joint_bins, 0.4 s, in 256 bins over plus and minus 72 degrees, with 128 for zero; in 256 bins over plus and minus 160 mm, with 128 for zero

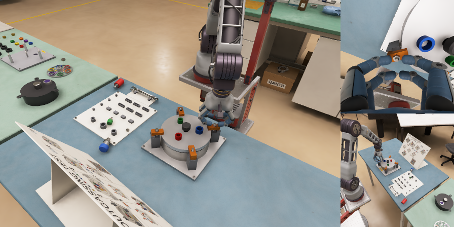R joints -31 23 116 0 49 90, 657 231 89, -12 -7 -99, 52 -86 0, 18, tips 19 -18 130, 18 17 130, -18 11 129, -18 -10 129. Torso joints 421. Base. Camera 1277 475 665, -62 -45 -64, -60 80 2

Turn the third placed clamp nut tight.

126 127 130 114 123 52 37 128 130 128 128 127 128 128 129 128 128 126 128 128 128 128 128
